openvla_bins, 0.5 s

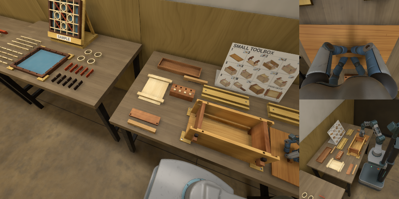R 724 281 679, 0 59 81, 94 -26 19, 22, tips 0 -21 155, 20 0 156, 0 20 156, -20 0 156. Base. Head 22 54. Camera 1544, 0 -59 -81

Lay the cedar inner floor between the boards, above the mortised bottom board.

117 78 66 129 120 116 10 128 132 125 123 128 124 128 123 123 133 128 123 128 128 128 128 128
